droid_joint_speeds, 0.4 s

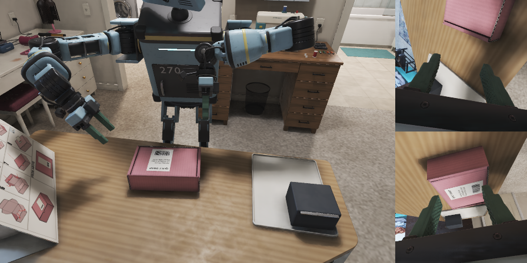R joints 120 48 -95 86 124 -70 121, 557 -195 174, -2 57 -82, -100 -2 1, 60. L joints 139 34 -107 133 66 -82 13, 462 121 196, 61 2 -79, -79 -1 -61, 60. Torso joints 433. Base. Camera 1197 135 669, -80 -4 -59, -6 100 1

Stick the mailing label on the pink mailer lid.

[0.03, 0.03, -0.01, 0.04, -0.03, -0.02, 0.03, 0.46, 0.02, 0.03, -0.01, 0.03, 0.01, 0.01, -0.01, 0.46, 0.001, 0.000, 0.000, 0.000]
